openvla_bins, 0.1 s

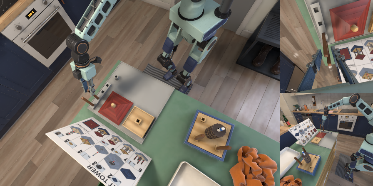R -271 -13 823, -9 64 76, 84 46 -29, 33. Base. Camera 879, -13 -36 -93

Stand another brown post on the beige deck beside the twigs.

128 128 128 128 128 128 0 128 128 128
